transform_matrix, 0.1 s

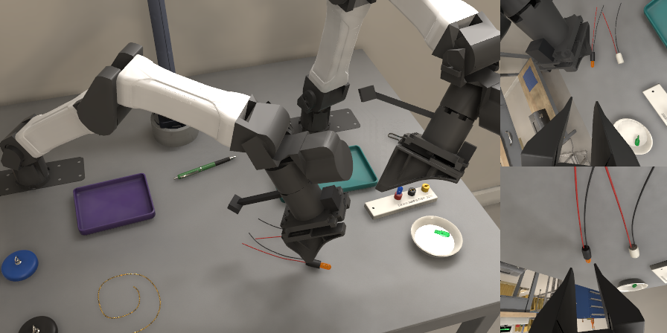R 405 158 47, 32 40 -86, -86 51 -8, 30. L 390 279 164, 31 -50 -81, -56 59 -58, 33. Camera 873 -77 776, -67 19 -72, 27 96 0
right matrix: -0.402 -0.859 0.316 0.405 -0.763 0.505 0.403 0.158 -0.507 -0.079 -0.859 0.047; gripper: 0.030
left matrix: -0.766 -0.561 0.315 0.390 -0.636 0.586 -0.502 0.279 0.097 -0.585 -0.805 0.164; gripper: 0.033

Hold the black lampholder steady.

right matrix: -0.422 -0.850 0.314 0.400 -0.760 0.521 0.388 0.161 -0.494 -0.075 -0.866 0.029
